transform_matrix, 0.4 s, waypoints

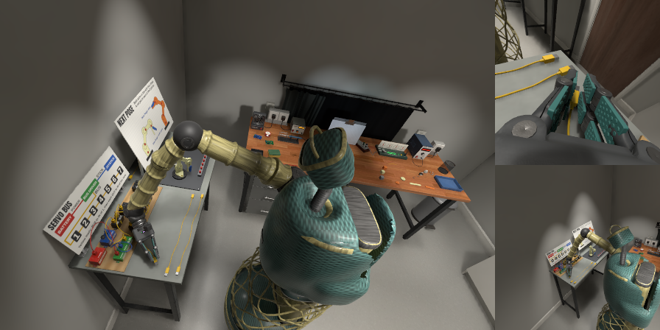R 667 46 39, -53 72 -46, 80 60 0, 13. Base. Camera 402 508 1140, -10 -71 -70, -99 0 15
matrix: -0.273 0.803 -0.529 0.667 0.364 0.595 0.716 0.046 0.890 0.002 -0.455 0.039; gripper: 0.013
base: 0.000 0.000 0.000

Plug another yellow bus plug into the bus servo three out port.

matrix: -0.447 0.642 -0.623 0.666 0.370 0.767 0.524 0.001 0.815 0.003 -0.580 0.135; gripper: 0.000
